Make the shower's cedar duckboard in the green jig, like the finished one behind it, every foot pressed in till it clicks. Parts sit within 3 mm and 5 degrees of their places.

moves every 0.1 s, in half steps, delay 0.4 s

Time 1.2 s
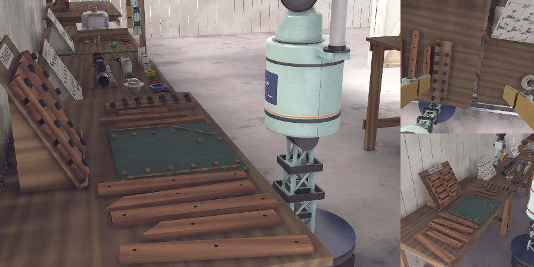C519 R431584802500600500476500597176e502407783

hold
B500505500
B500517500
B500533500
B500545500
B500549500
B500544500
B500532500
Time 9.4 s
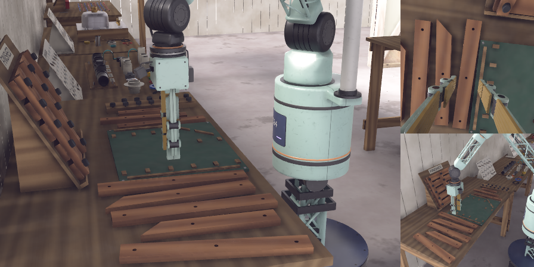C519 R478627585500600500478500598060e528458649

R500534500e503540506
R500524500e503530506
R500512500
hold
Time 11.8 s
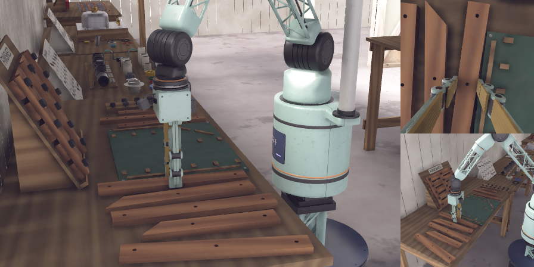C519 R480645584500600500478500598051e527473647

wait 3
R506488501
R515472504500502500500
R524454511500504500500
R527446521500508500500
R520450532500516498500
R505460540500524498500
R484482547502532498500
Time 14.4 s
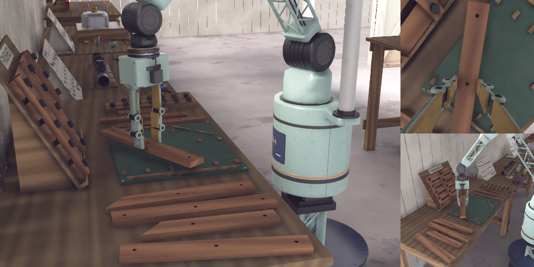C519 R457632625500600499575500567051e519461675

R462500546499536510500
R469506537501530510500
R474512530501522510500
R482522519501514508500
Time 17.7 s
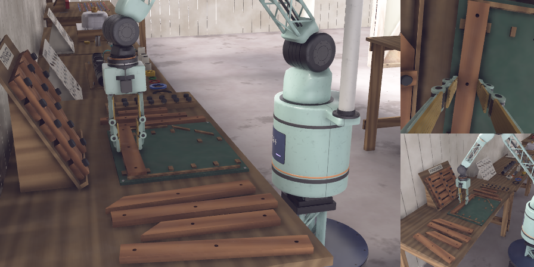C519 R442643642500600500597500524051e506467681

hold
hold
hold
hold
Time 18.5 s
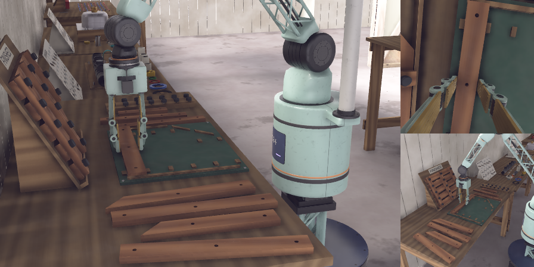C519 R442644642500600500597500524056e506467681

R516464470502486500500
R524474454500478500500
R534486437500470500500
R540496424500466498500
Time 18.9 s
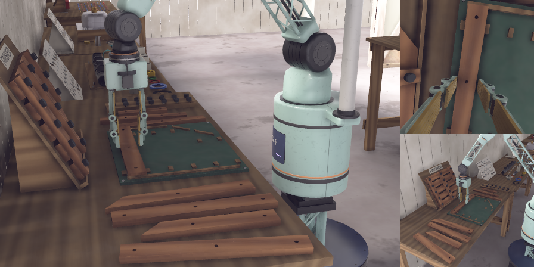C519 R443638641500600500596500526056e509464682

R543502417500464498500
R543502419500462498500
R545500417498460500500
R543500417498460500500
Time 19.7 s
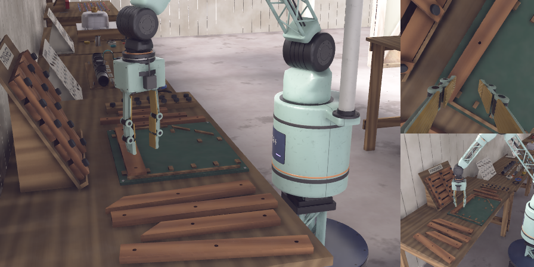C519 R459634612499600501574500568061e520465667

R543502417498462498500
R543500417498462498500
R543500417496462499500
R543502417496462499500
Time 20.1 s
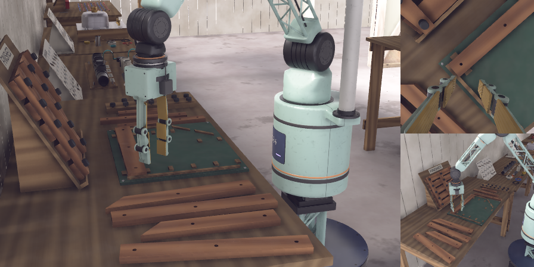C519 R468634594499600501553499585061e525468657

R545500419498462498500
R545500417498462498500
R543502417498462500500
R543500419496462501500
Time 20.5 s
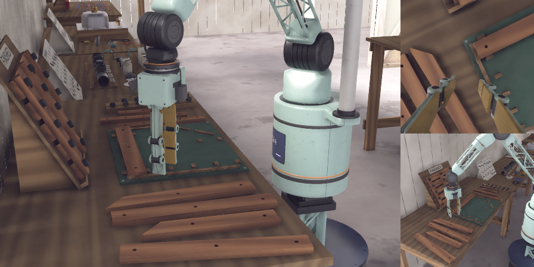C519 R477634577500600501527499596061e529471648

R542500424496464499500
R537502432498468498500
R529506444498474498500
R524510454498480500500
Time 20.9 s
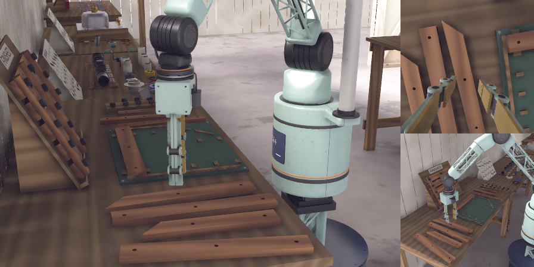C519 R486634560499600501500499600061e535476639

R514520470498486500500
R510524483498492498500
R503520492
R502514498
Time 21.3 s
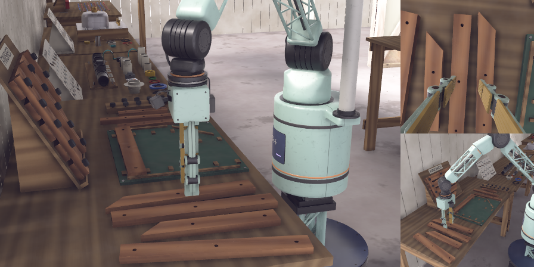C519 R492635548500600501480499598061e538481631

R500508500498500500500
hold
hold
R506504497
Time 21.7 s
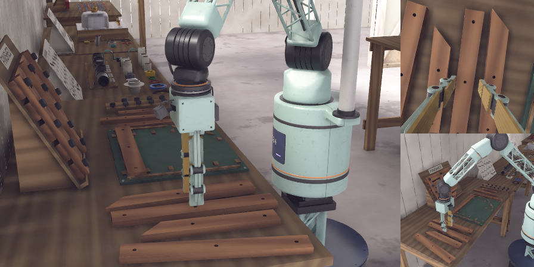C519 R493639546500600501477499597061e537484629

R509510493
R507516493
R504518497
R500518500
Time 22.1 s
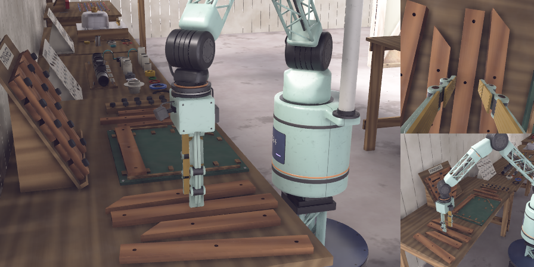C519 R494640546500600500477500597061e538484629

R500516500
R500512500
R500506500
R500502500
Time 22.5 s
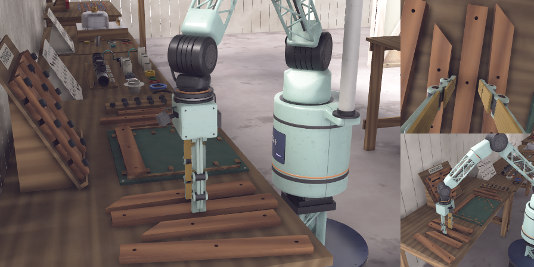C519 R495643545500600500477500597061e538485627

R500502500498500500460
R500500500500500500460
R500500500500500500460
R500500498500500500460
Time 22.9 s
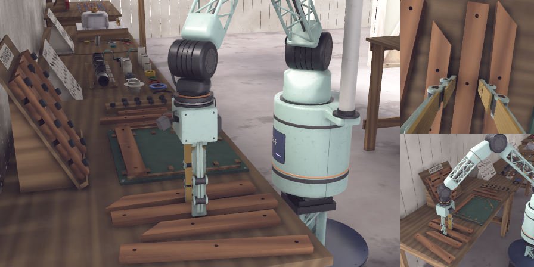C519 R495645545500600500477500597061e537486626

R500500500500500500490
R500500500500500500490
R500500500500500500490
hold
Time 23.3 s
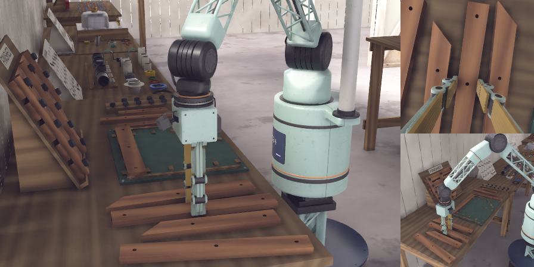C519 R495645545500600500477500597051e537486626

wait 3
R500488500
R500472502
R497454506500504500500
R494444517500508500500
R488450534500514500500
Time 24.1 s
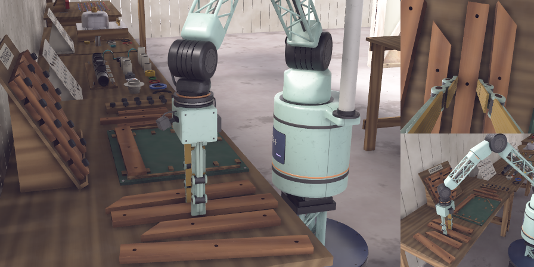C519 R495644545500600500477500597051e537486627

R482462549500520500500
R475480566500530498500
R470492579502536498500
R469498587502538498500
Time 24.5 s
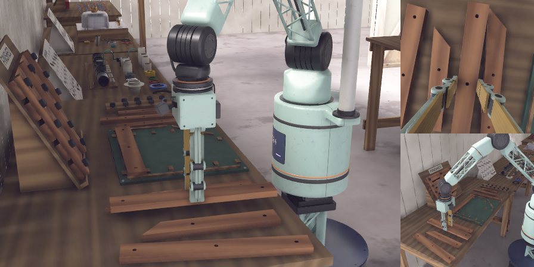C519 R494634548499600500482500598051e539479632

R469500587504536499500
R469500587504536499500
R467500587504538501500
R468498589504538499500
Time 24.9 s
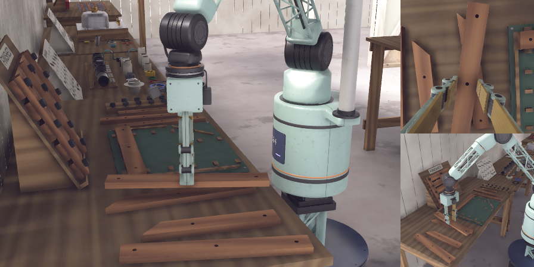C519 R488632563500600498506502600051e536472642

R467498587502538500500
R467500587502538500500
R469498587504538501500
R469500587504538501500
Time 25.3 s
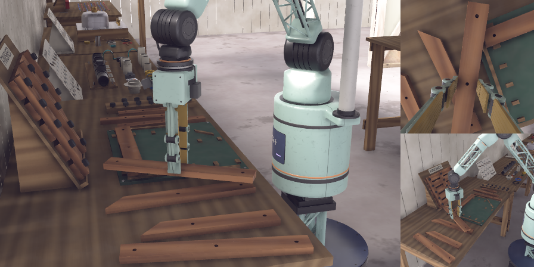C519 R482632581500600499532501595051e533467652

R469498587504538499500
R467500587502538500500
R467500587502538500500
R467498587502538502500
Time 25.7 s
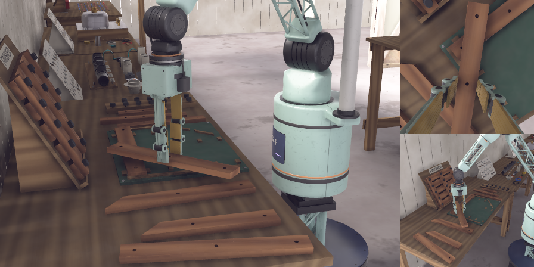C519 R475632599500600499557501582051e529462662

R469498587504538501500
R469498587505538503500
R469500585503538506500
R471498581501534508500
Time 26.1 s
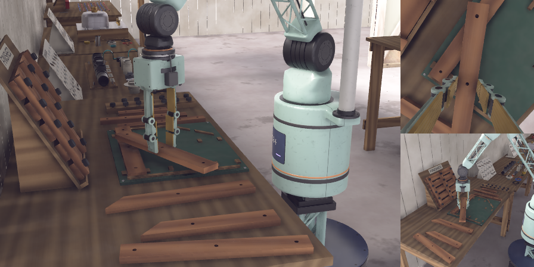C519 R469632617500600498578501563051e526459672

R474500572501530508500
R478504560501526508500
R482512545503520508500
R488520532503514508500
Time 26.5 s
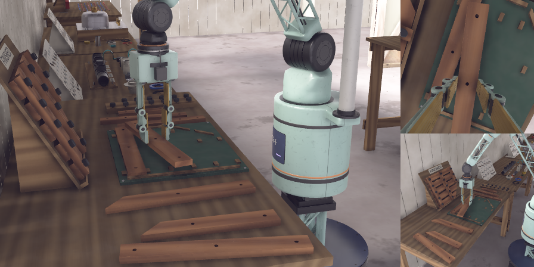C519 R463632635497600498591503540051e524456682

R492526517503508506500
R497524506
R498518500
R500508500
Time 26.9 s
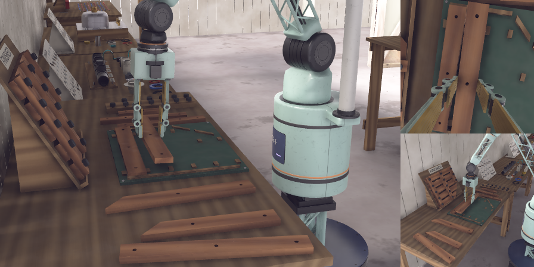C519 R459634645492600499596508525051e523455686

hold
hold
hold
R500506500
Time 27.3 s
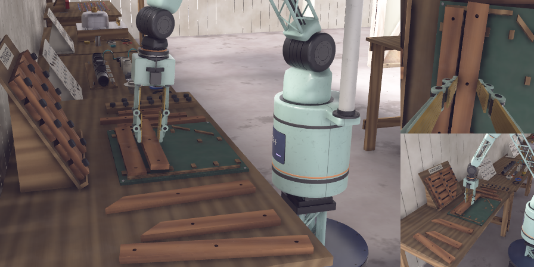C519 R458638646491600500597509524051e520456684

R500512500
R500512500
R500508498
R499502496
R501502494498500500500
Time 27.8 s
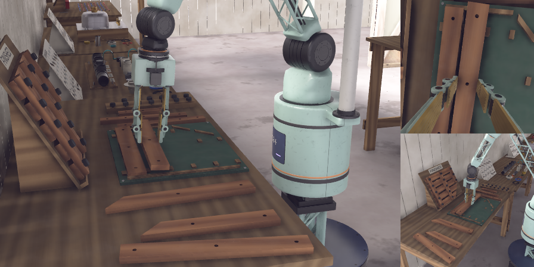C519 R458639646491600500597509524051e520457684

R502502498
R500506500496500501500
R504506501
R506502503
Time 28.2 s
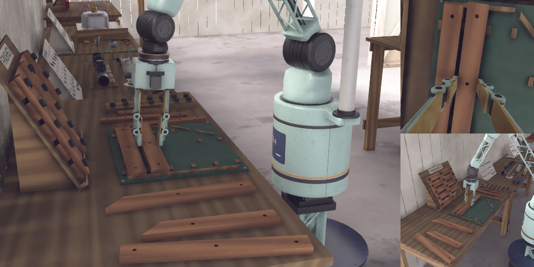C519 R458641646491600500597509524051e519458683

R505502503503500495500
R500504502503500490500
R498506500502500486500
R498508500503500490500
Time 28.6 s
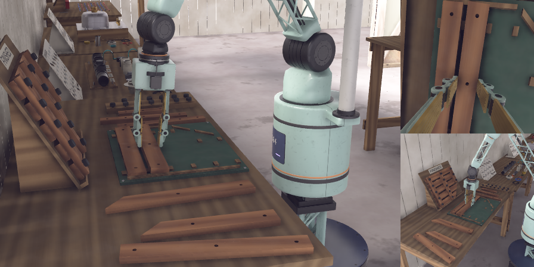C519 R459642646491600497597510524051e519458684

hold
hold
hold
R500504500500500498510
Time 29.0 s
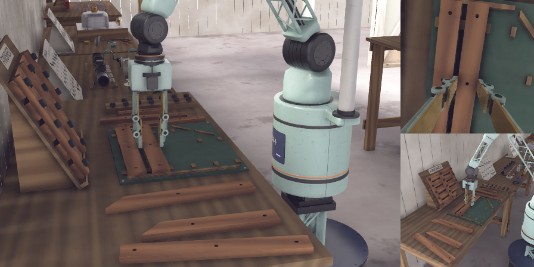C519 R458642646499600500597501524051e514461683

R500504502500500498505
hold
R500500500
hold
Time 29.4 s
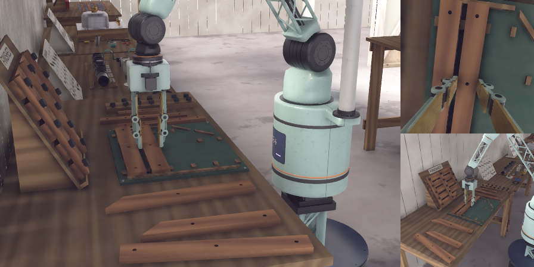C519 R458643646499600500597501524051e514461683

hold
hold
R500490500
R502480498
